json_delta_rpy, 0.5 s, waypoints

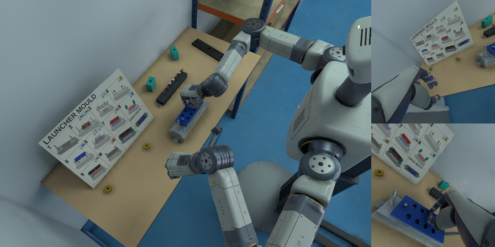R 559 -22 110, 3 1 -100, 98 -17 2, 1, tips 15 35 125, 16 57 126, 6 44 66, -10 41 59, -21 40 54. L 450 320 244, -1 0 -100, -100 -9 1, 23, tips 14 -28 125, 24 -65 125, 6 -66 126, -10 -40 66, -22 -39 60. Base. Camera 324 591 1045, 19 -48 -86, -93 -37 0

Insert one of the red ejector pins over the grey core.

{"right": {"position": {"x": -0.2, "y": -0.1, "z": 0.2}, "grip": 0.10, "thumb": {"thumb_x": -0.6, "thumb_y": -4.2, "thumb_z": 0.0}, "index": {"index_x": -1.0, "index_y": 7.8, "index_z": -1.1}, "middle": {"middle_x": 0.0, "middle_y": 1.0, "middle_z": 4.4}, "ring": {"ring_x": 0.0, "ring_y": 0.0, "ring_z": 4.4}, "little": {"little_x": 0.0, "little_y": -2.0, "little_z": 3.0}}, "left": {"position": {"x": 0.2, "y": 0.1, "z": -0.3}, "thumb": {"thumb_x": 0.1, "thumb_y": 0.5, "thumb_z": -0.8}, "index": {"index_x": 0.0, "index_y": 0.1, "index_z": 0.0}, "middle": {"middle_x": 0.0, "middle_y": -0.4, "middle_z": -0.8}, "ring": {"ring_x": 0.0, "ring_y": 0.0, "ring_z": -0.2}, "little": {"little_x": 0.5, "little_y": -0.1, "little_z": -0.6}}}
